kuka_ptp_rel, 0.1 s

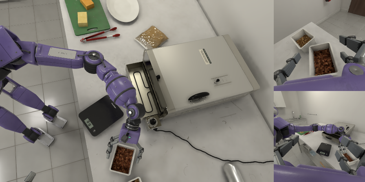R joints 64 63 18 109 -47 79 -17, 488 -144 402, 0 99 -17, 98 -3 -22, 128. L joints 99 55 -55 62 -57 60 -59, 788 46 131, 20 -78 -59, -97 -25 0, 128. Torso joints 379. Camera 787 -14 1068, -11 40 -91, 88 47 10

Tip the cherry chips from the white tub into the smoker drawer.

L: PTP_REL {A1 -1.24, A2 -0.71, A3 0.12, A4 -0.76, A5 -0.04, A6 -0.55, A7 -1.44}
